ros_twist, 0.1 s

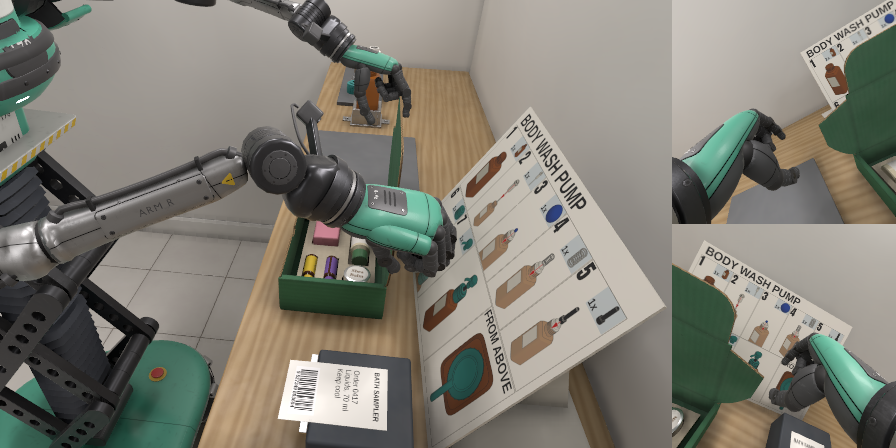R 678 -208 178, 28 21 -94, 96 1 29, 26, tips 15 18 125, 15 76 125, 6 43 75, -10 40 66, -21 39 60. L 638 208 181, 30 -20 -93, -95 0 -30, 32, tips 15 -14 124, 15 -79 126, 6 -43 74, -10 -40 66, -22 -39 59. Base. Camera 611 -642 535, -6 81 -59, 99 10 4

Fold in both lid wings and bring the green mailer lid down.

right_twist: {linear: {x: 0.047, y: 0.024, z: -0.002}, angular: {x: 0.03, y: -0.04, z: 0.02}}
right_gripper: {position: 0.027}
right_thumb: {thumb_x: 0.000, thumb_y: 0.000, thumb_z: 0.000}
right_index: {index_x: 0.000, index_y: 0.000, index_z: 0.000}
right_middle: {middle_x: 0.000, middle_y: 0.000, middle_z: 0.000}
right_ring: {ring_x: 0.000, ring_y: 0.000, ring_z: 0.000}
right_little: {little_x: 0.000, little_y: 0.000, little_z: 0.000}
left_twist: {linear: {x: 0.140, y: -0.121, z: 0.007}, angular: {x: 0.00, y: 0.00, z: 0.00}}
left_gripper: {position: 0.033}
left_thumb: {thumb_x: 0.000, thumb_y: 0.000, thumb_z: 0.000}
left_index: {index_x: 0.000, index_y: 0.000, index_z: 0.000}
left_middle: {middle_x: 0.000, middle_y: 0.000, middle_z: 0.000}
left_ring: {ring_x: 0.000, ring_y: 0.000, ring_z: 0.000}
left_little: {little_x: 0.000, little_y: 0.000, little_z: 0.000}
cmd_vel: {linear: {x: 0.000, y: 0.000}, angular: {z: 0.00}}
